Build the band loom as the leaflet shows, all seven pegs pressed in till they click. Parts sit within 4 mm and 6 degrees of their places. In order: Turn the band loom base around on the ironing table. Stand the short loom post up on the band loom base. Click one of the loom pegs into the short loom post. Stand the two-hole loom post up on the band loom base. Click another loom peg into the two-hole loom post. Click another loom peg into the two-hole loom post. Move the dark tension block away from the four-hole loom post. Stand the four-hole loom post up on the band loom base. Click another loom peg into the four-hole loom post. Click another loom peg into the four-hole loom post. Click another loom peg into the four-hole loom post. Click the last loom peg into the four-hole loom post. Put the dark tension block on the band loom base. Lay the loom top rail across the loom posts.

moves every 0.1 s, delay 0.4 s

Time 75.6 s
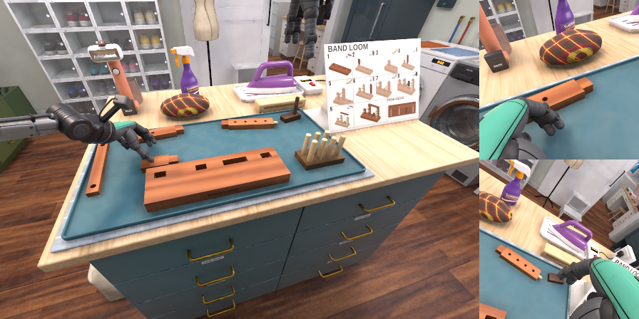C540 R527521365500600500494500600096t515488623i524605624m506606625r490540566l478539560e587514295 L432593377544589512526500403069t517497625i524413626m506413625r490460566l479461559e387525272 E496533

L501491497t499498500
L500492492t502502500
L497494488t503503500e493494490
L494495482e490495486
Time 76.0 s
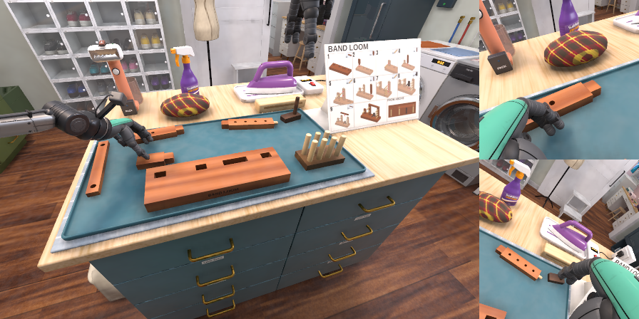C540 R527521365500600500494500600096t515488623i524605624m506606625r490540566l478539560e587514295 L430592379544589512526500403064t513492625i524413626m506413625r490460566l479461559e387526272 E496533

L492494478e486496479
L493494480t501501500e487501480
L495496485
L498498493
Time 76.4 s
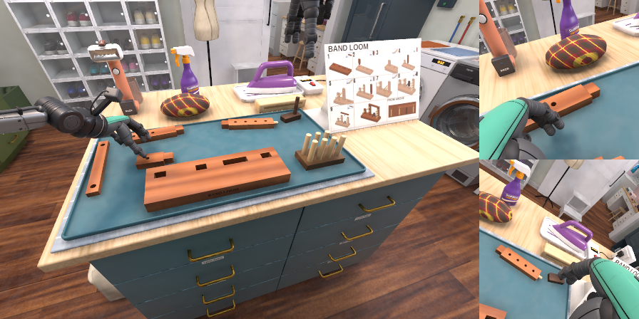C540 R527521365500600500494500600096t515488623i524605624m506606625r490540566l478539560e587514295 L429589376544589512526501403064t513492625i524413626m506413625r490460566l479461559e385524269 E496533

L500499498
hold
hold
L501503500t500498500i500502500m500503500
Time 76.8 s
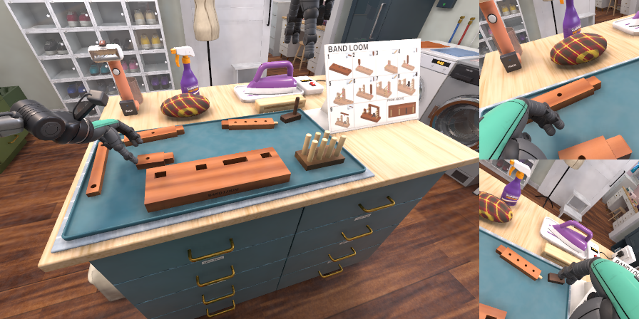C540 R527521366500600500494500600096t515488623i524605624m506606625r490540566l478539560e587514295 L426587368544589513526501403065t515494625i524413626m506413625r490460566l479461559e380524262 E496533

L503507501500501500500t500496500i500504500m500505500
L505512502500502500500i500504500m500505500
L507514502499502499500t500496500i500505500m500505500
L507514502t500496500i500505500m500505500
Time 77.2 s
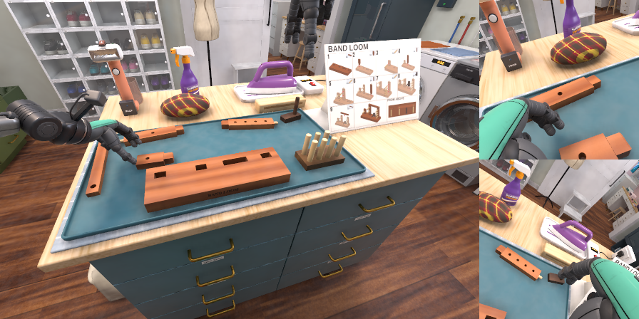C540 R527521366500600500494500600096t515488623i524605624m506606625r490540566l478539560e587514295 L426587368544589512526501403065t515494625i524413626m506413625r490460566l479461559e380524261 E496533

L506512502t500496500i500505500m500505500
L504509501t500496500i500505500m500505500
L503504500t500496500i500505500m500505500
Lt500496500i500505500m500505500
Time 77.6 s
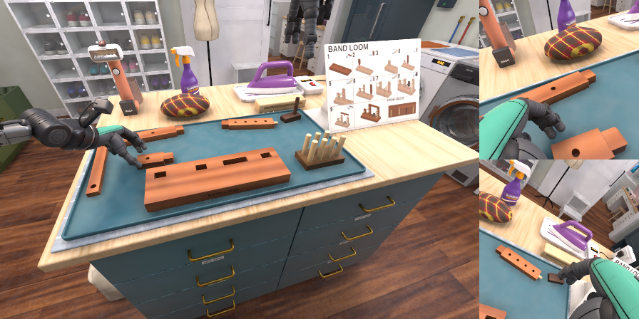C540 R527521365500600500494500600096t515488623i524605624m506606625r490540566l478539560e587514295 L429592368545589510524500403056t515489625i524418626m506419625r490460566l479461559e381525263 E496533

Lt500496500i500506500m500505500
L500500500t500496500i500505500m500505500
Lt500500499i500506500m500499500
Lt500490499i500504499m500504499r500500499l500500499
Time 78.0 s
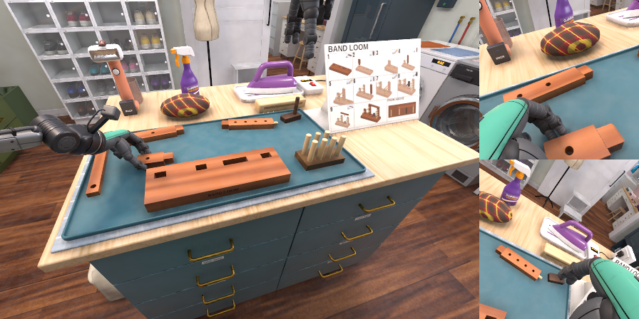C540 R527521365500600500494500600096t515488623i524605624m506606625r490540566l478539560e587514295 L430595369545589511524500403045t515485625i524424626m506425625r490460566l479461559e382527265 E496533

R500500500 Lt501480496i499508498m500508497r500500497l501500497
R499501500499499503500 L500498499t502471494i499511497m500512496
R498503501498498506500 L500495499r500500497
R496506501497497512500 L501490500501501501500i498514497m499514496r500500497l501500498
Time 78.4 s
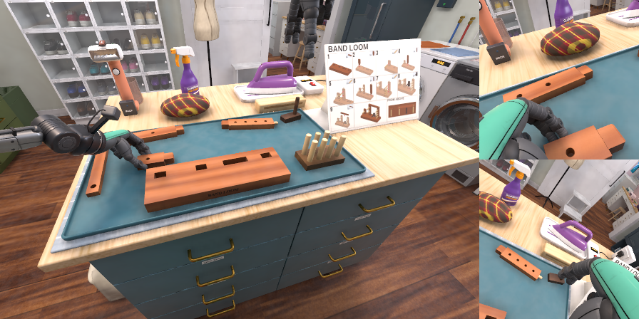C540 R527521366500600500494500600096t515488623i524605624m506606625r490540566l478539560e587514295 L430595369545589511524500403042t515485624i524429626m506427626r490460566l479461559e382527265 E496533

R494507501495495517500 L502485499502502503500t502473493l501500498
R493509501493494522500 L503479498504505506500r500500497l500500498
R492509501492494526500 L505476496506508509500t503473493r500500497l500500498
R492507499491495527500 L508477494508511514500e498488495
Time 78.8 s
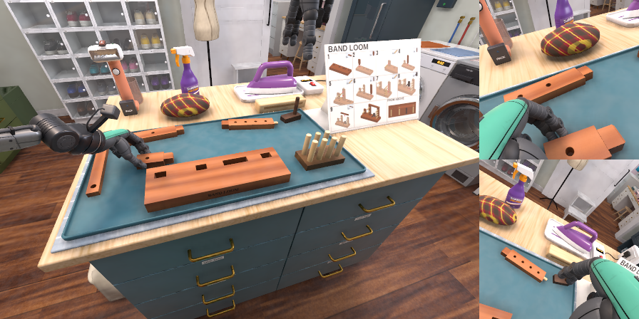C540 R526522366494600498492502600096t515488623i524605624m506606625r490540566l478539560e588515295 L430594369545589511523500403038t515482624i524428626m507428625r490460563l479461557e382526265 E496533

R492505498490496526500 L510478492510514517500r500499497l500499498
R493504498489497526500 L511479491511515519500
R493503498488498526500 L510481490511515520500
R493502498487498526500 L511482489511516520500t502473493r500499499l500499499
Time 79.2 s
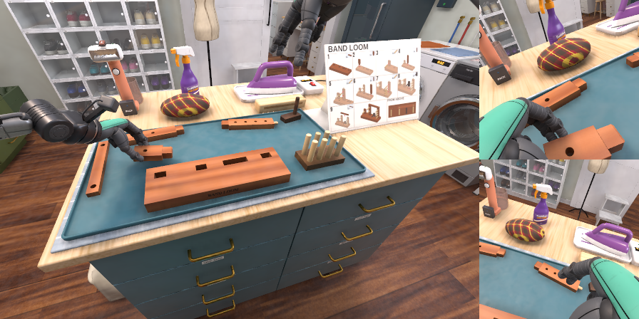C540 R521525366461591485481508598096t515488623i524605624m506606625r490540566l478539560e592523295 L432586368535593514514509401038t515482624i523428626m506429625r490460559l479461554e381524263 E496533

R493502498486499526500 L511483488511516519500
R494503498485500525500 L511486488511516519500
R495503498485500525500 L511489488511516520500t501473493r500499499l500499499
R495503500484500524500 L511491488512516520500
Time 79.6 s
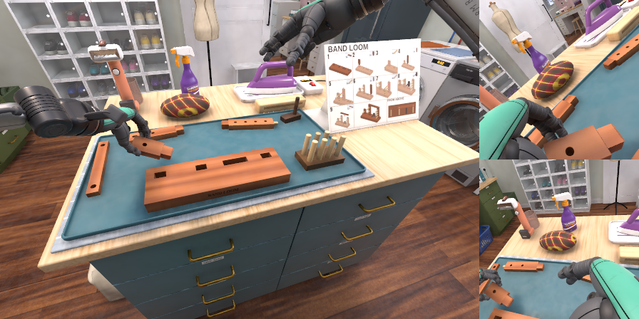C540 R516526364431565469473515595096t515488623i524605624m506606625r490540566l478539560e595533294 L435577364511596524486526404038t516482624i523428626m506429625r490459557l478460552e380520260 E496533

R494504500483500523500 L511493487512516519500
R494505501483501523500 L510495487511516519500
R495506501482501523500 L509496487511516520500
R495506501481501522500 L509498487511515520500
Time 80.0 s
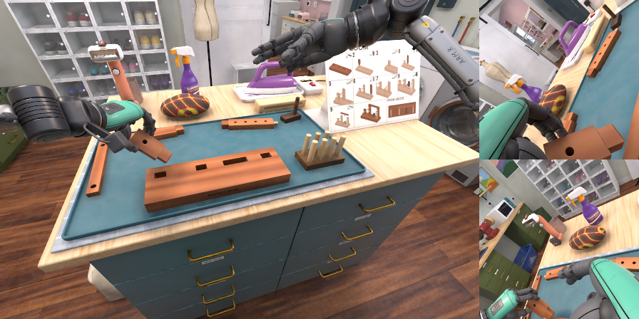C540 R513526363413527459465525590096t515488623i524605624m506606625r490540566l478539560e596544292 L439571359490591540455532417038t515482624i523428626m506429625r490458556l478459551e378519256 E496533

R496507502481502521500 L510500488511515519500e496510495
R496508503481502521500 L509501488512516519500e495513493
R495508503480502521500 L508502488512516519500
R495508503479502521500e496523489 L508503489510514518500
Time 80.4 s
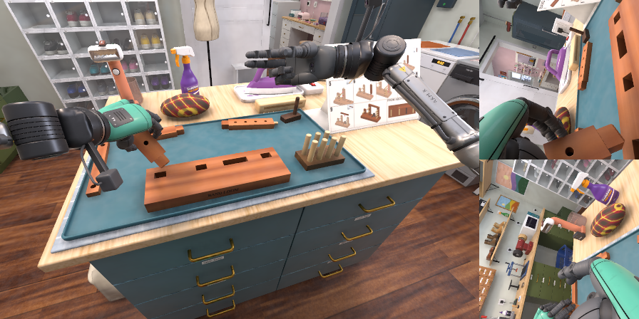C540 R510527364410484458456534583096t515488623i524605624m506606625r490540566l478539560e595556290 L443569354477577560428527436038t515482624i523428626m506429625r490458556l478458551e377520253 E496533

R495509502479502520500 L506503490508512516500
R496510503479502519500 L505502493506509511500
R496509503478502520500 L503501495504506507500e498505497
R496508502477502520500 L501501497502503504500e498505497
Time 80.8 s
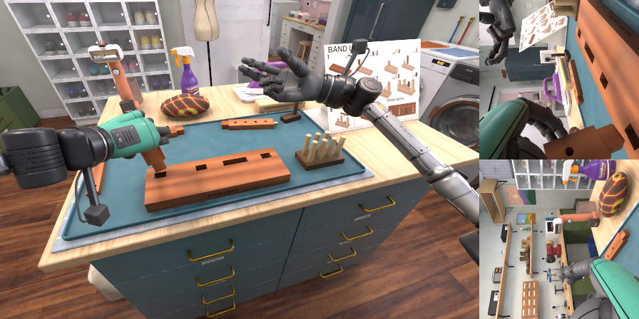C540 R508528365420446472446542573096t515488623i524605624m506606625r490540566l478539560e592567286 L447569350473557578409512459038t515482624i523428626m506429625r490458556l478458551e375524250 E496533

R496509502477502519500 L500500499
R496508502478502518500
R496509502477502517500
R497508502477502517500
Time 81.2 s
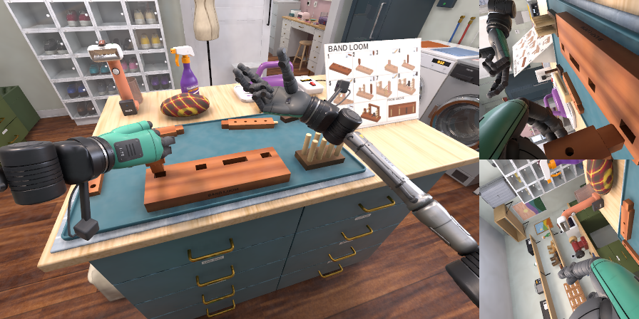C540 R507531368440420497435547560096t515488623i524605624m506606625r490540566l478539560e590576281 L449569347475546585404501471038t515482624i523428626m506429625r490458556l478458551e374525248 E496533

R497508502478502516500
R496508501478502515500
R496507501477502516500
R497507501477501516500
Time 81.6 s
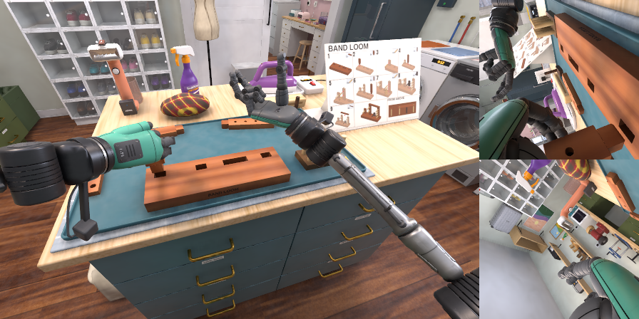C540 R506535370464411529424546546096t515488623i524605624m506606625r490540566l478539560e586585275 L449569347475546585404500472038t515482624i523428626m506429625r490458556l478458551e374526248 E496533

R496508501477501515500
R496508501476502514500
R496508501476502514500
R496508501476501514500e486504500
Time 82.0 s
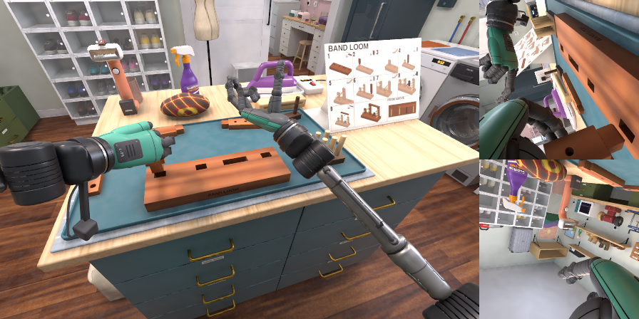C540 R506538372486421559414540533096t515488623i524605624m506606625r490540566l478539560e582590271 L449569347475546585404500471038t515482624i523428626m506429625r490458556l478458551e374526248 E496533

R496509501475501514500
R496510500474501514500 L500499500501501500500
R496511500474501513500 L500500500
R495511501474501513500 L500500500500500500500
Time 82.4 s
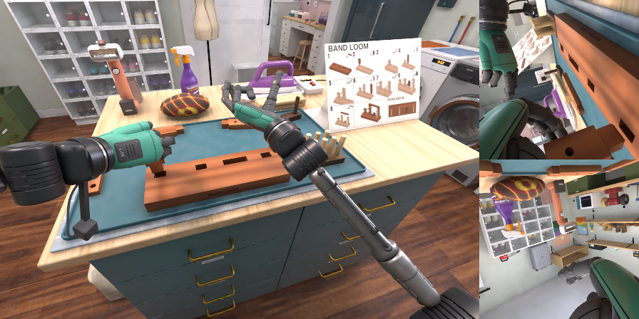C540 R505543373502446584407530522096t515488623i524605624m506606625r490540566l478539560e578593270 L449569347475546585404500471038t515482624i523428626m506429625r490458556l478458551e374526248 E496533

R494511501473501513500
R494513500473501512500e478498512
R494514499473501511500e485493515
R494515499472500511500e494487518
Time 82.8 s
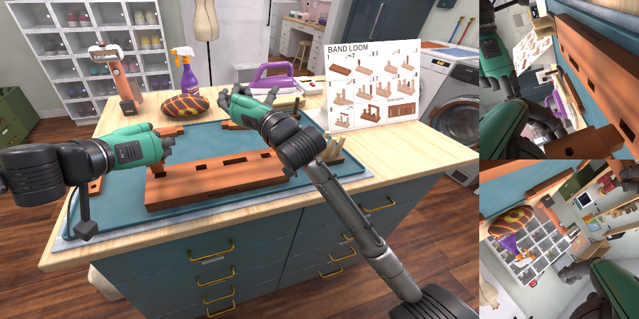C540 R503550374511483598403518514096t515488623i524605624m506606625r490540566l478539560e571594272 L449569348475545586404500472038t515482624i523428626m506429625r490458556l478458551e374526248 E496533

R493514499473500511500e499483520
R493515499473500510500e499483519
R493515498472499510500e495484517
R492513498472498509500e498482517
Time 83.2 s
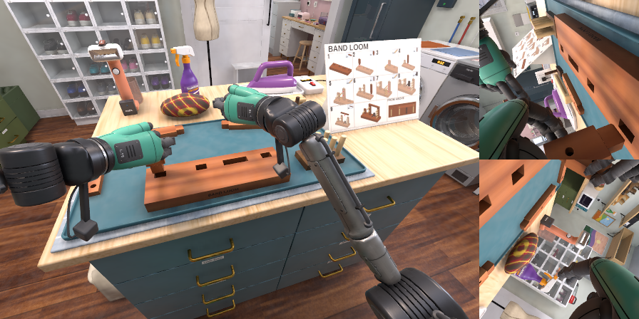C540 R501557374512526596401506511096t515488623i524605624m506606625r490540566l478539560e564592277 L449569348475546586404500472038t515482624i523428626m506429625r490458556l478458551e374526248 E496533

R492513497473498508500e499482517
R493513497473498508500e501481516
R493512497473497508500e498481515
R494509497473497507500e498478516
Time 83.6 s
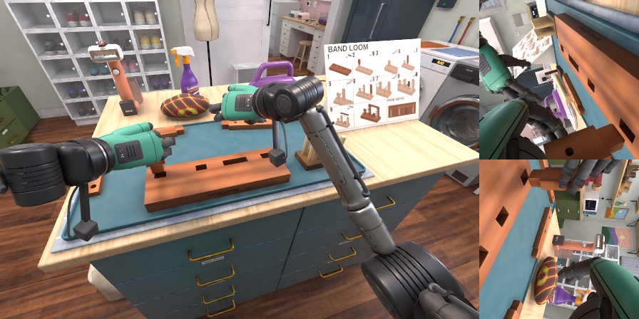C540 R497566373504564576401495510096t515488623i524605624m506606625r490540566l478539560e562585285 L449569348475545586404500472038t515482624i523428626m506429625r490458556l478458551e374526248 E496533

R494507496473496507500e495479515
R495504496475496506500e496479514
R496503496479496505500e499479512
R499501498488497503500e501486507
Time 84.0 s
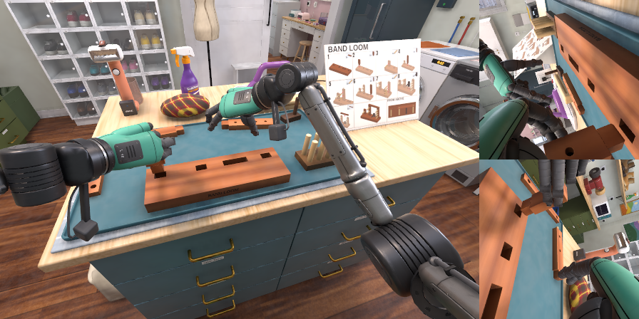C540 R494572370494590544401488511096t515488623i524605624m506606625r490540566l478539560e562577292 L449569348475545586404500472038t515482624i523428626m506429625r490458556l478458551e374526248 E496533

R500500499496499501500
R500500499
hold
hold
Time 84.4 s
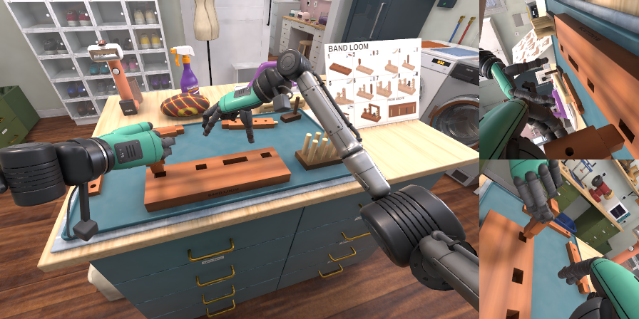C540 R492574367485598511402484510096t515488623i524605624m506606625r490540566l478539560e561567298 L449569348475545586404500472038t515482624i523428626m506429625r490458556l478458551e374526248 E496533

hold
R501499500
R501499501
hold
R500500500
hold
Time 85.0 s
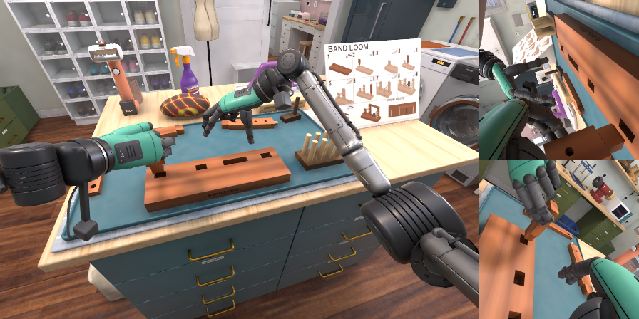C540 R492575367485598509402484510096t515488623i524605624m506606625r490540566l478539560e561566299 L449569348475545586404500472038t515482624i523428626m506429625r490458556l478458551e374526248 E496533

hold
R500500499497500501500
R499500499494499501500
R499499499495499501500
R500500499497499500500
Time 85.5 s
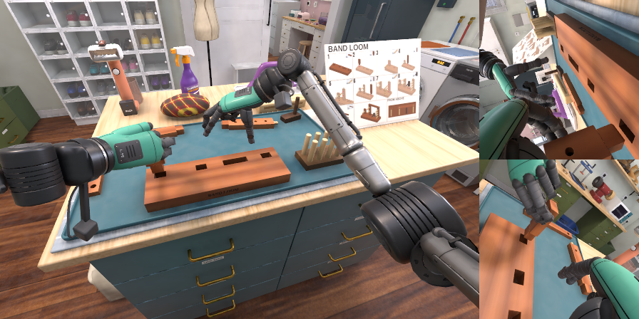C540 R492575368484598509402484510096t515488623i524605624m506606625r490540566l478539560e561566299 L449569348475545586404500472038t515482624i523428626m506429625r490458556l478458551e374526248 E496533

hold
hold
hold
hold
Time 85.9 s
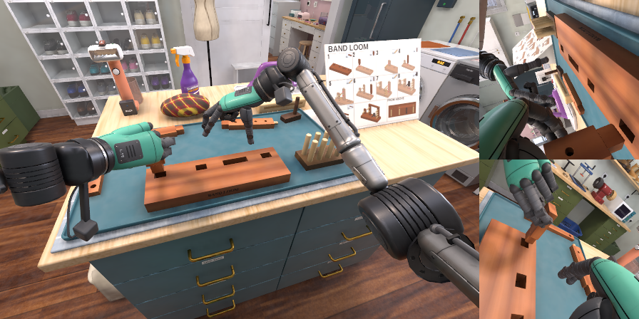C540 R492575367483599503402483510096t515488623i524605624m506606625r490540566l478539560e559565300 L449569348475545586404500472038t515482624i523428626m506429625r490458556l478458551e374526248 E496533

L501500499
L502502499499500501500
L502504499499500502500
L501505500
L500506500
L500505499
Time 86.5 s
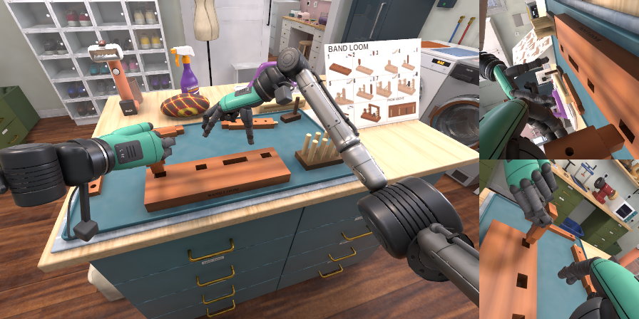C540 R492575367483599502402483510096t515488623i524605624m506606625r490540566l478539560e559564300 L449569347475546585404500472038t515482624i523428626m506429625r490458556l478458551e374526248 E496533

L500504499
L500504500t500474493i499514496m500514495r499499500
L500505500
L500505500
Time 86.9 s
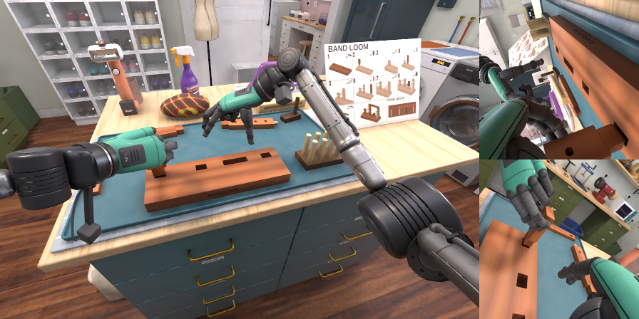C540 R492575367483599502402483510096t515488623i524605624m506606625r490540566l478539560e559564300 L449572347474546585404498472038t515482624i523428626m506429625r490458556l478458551e374526249 E496533

L500505500
L500505499
L500504499
L500504500
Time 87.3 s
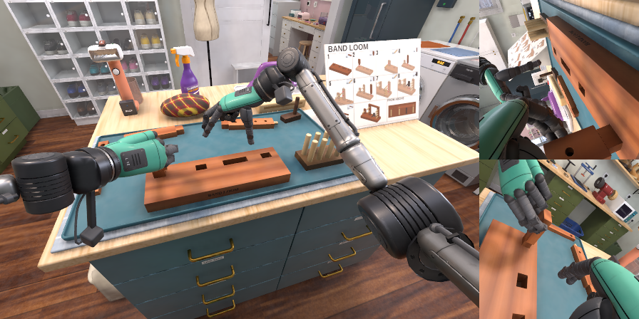C540 R492575367483599502402483510096t515488623i524605624m506606625r490540566l478539560e559564300 L450574347475546585404499472038t515482624i523429625m506429625r490457556l478458551e374527250 E496533

L500505500
L500505499
L500505499
L500504500
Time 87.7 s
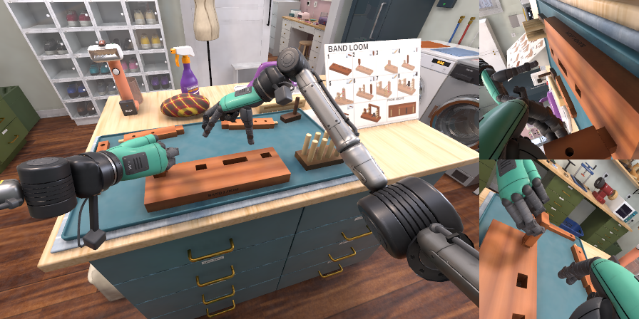C540 R492575367483599502402483510096t515488623i524605624m506606625r490540566l478539560e559564300 L450576347475546585404499472038t515482624i523429625m506429625r490457556l478458551e374528250 E496533

L500504500t502473493
L500504500
hold
hold
